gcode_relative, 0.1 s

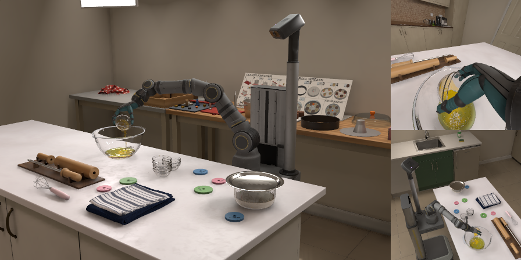R 389 -464 169, 50 32 -81, 54 -84 0, 72, tips 15 -5 104, 18 79 105, 3 81 105. Base. Camera 1689 1072 614, -74 -63 -24, -64 77 -2

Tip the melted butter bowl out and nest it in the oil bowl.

G91 G1 X-2.3 Y-1.7 Z0.8 A1.9 B-3.2 C-1.7 S57.6
